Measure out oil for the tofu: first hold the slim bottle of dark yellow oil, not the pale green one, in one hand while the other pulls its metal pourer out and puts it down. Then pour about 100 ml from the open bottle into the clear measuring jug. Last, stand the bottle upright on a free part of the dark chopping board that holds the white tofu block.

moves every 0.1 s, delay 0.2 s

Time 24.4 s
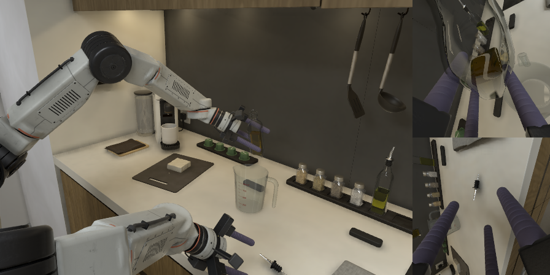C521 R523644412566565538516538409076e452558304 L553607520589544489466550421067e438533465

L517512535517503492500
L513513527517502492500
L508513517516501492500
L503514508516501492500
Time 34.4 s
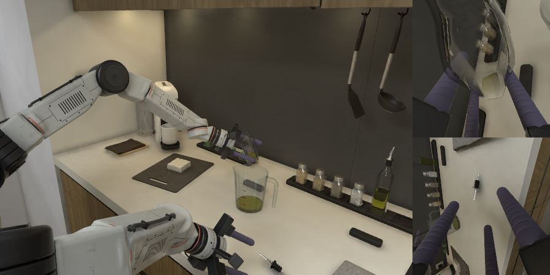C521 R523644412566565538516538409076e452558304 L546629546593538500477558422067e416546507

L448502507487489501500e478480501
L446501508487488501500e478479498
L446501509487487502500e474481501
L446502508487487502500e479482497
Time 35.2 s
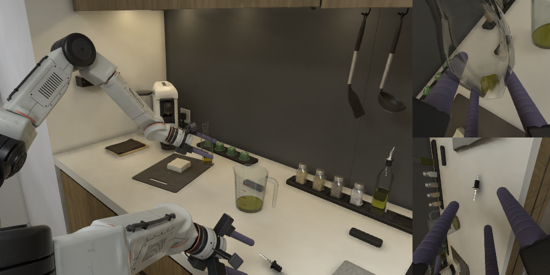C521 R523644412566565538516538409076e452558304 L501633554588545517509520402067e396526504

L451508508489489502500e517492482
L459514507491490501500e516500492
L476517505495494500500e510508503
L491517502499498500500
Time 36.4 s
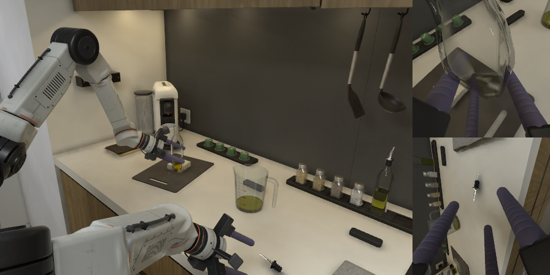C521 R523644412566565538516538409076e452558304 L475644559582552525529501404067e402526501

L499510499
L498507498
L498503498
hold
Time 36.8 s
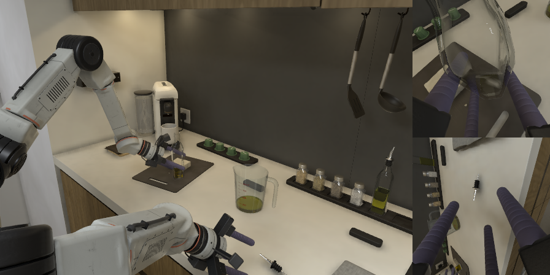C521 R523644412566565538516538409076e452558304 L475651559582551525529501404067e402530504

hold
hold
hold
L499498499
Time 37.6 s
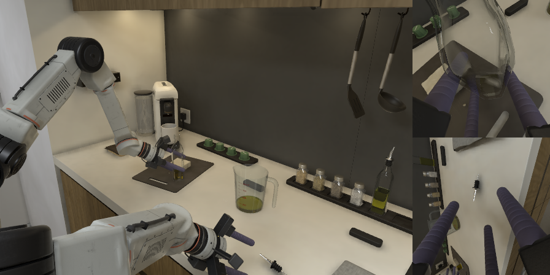C521 R523644412566565538516538409076e452558304 L475652560582551525529501404067e402531505

L499498498500500500525
hold
hold
hold
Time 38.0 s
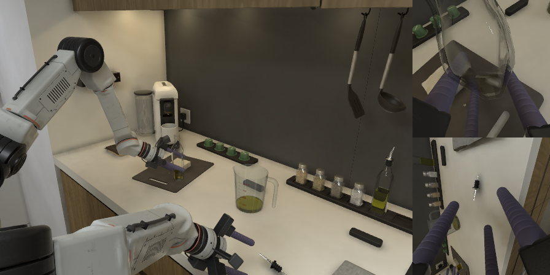C521 R523644412566565538516538409076e452558304 L475652559582552525529501404081e402530505

L494497498
L487492496e499495496
L479484493500500500506e495487492
L471477490e488481489
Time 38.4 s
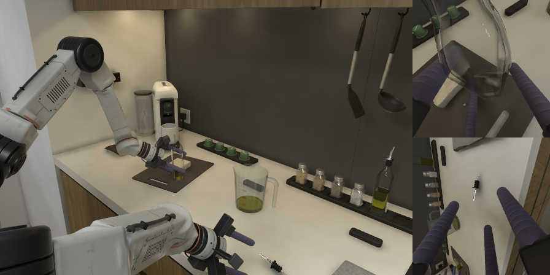C521 R523644412566565538516538409076e452558304 L474651559582552525529500404092e402529504

L466472489500500499508e493478481
L464467489e502477472
L469464490e509477467
L475463491e508479467
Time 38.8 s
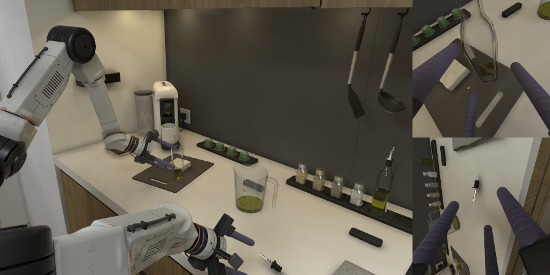C521 R523644412566565538516538409076e452558304 L460641555582551525529500404100e399518495

L481469493e509485471
L487476496e508491479
L493485498e504495488
hold
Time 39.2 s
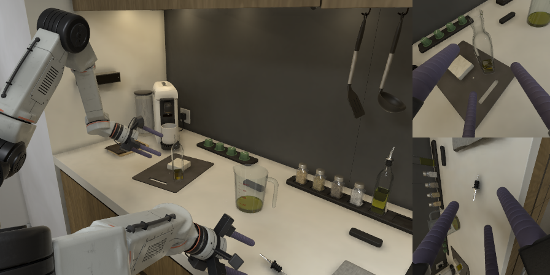C521 R523644412566565538515538409076e452558304 L450627552582551526530500404100e402511482

hold
hold
L499498499
hold
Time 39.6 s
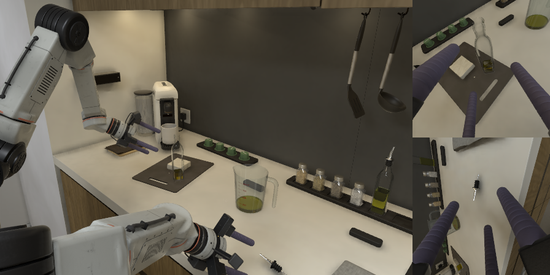C521 R523644412566565538516538409076e452558304 L450625552582551525529500404100e402510481

hold
hold
hold
hold
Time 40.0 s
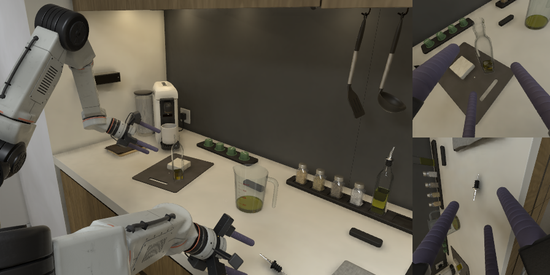C521 R523644412566565538516538409076e452558304 L450625552582551525529500404100e402510481

hold
hold
hold
hold
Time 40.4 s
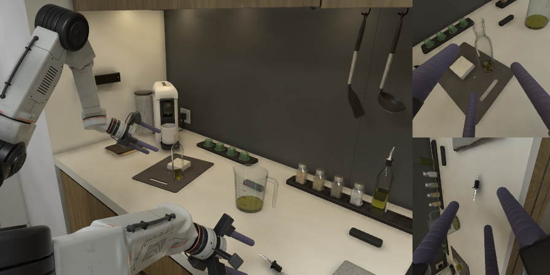C521 R523644412566565538516538409076e452558304 L450625552582551525529500404100e402510481

hold
hold
hold
hold
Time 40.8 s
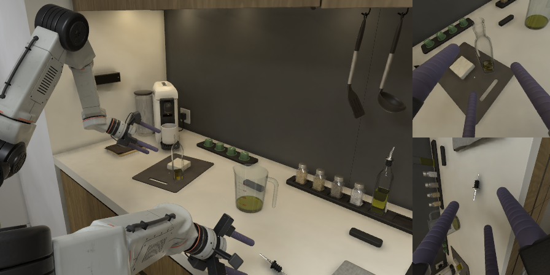C521 R523644412566565538516538409076e452558304 L450625552582551525529500404100e402510481

done
